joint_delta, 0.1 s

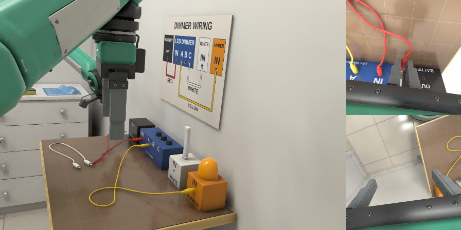R joints 60 63 -41 125 -88 115 -124, 449 -336 288, 0 0 -100, 0 100 0, 110. L joints 80 60 -104 117 -125 63 -110, 549 295 65, 34 0 -94, -5 100 -1, 10. Torso joints 664. Base. Camera 396 -806 424, 30 92 -25, 95 -29 8

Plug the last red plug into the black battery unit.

R500500500499500501500500 L501529493460511477479490 B500500500
